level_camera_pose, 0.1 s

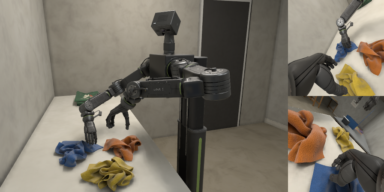R -297 522 1049, 1 100 0, 38 0 -92, 18, tips 11 24 104, 20 55 106, 3 55 105, -10 55 102, -23 57 92. L -113 339 826, 0 100 0, 92 0 -40, 61, tips 12 -3 105, 18 -77 105, 3 -76 105, -11 -77 103, -23 -78 91. Base. Camera 1372, 0 24 97, 100 2 0
R426630512501600500538500408018t500500500i500500500m500500500r500500500l500500500 L472585457500600500592500460061t500500500i500500500m500500500r500500500l500500500 B500500500

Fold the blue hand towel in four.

R426630512501600500538500408024t501498500i499502500m500502500r500502500l500501500 L472585457500600500592500460062
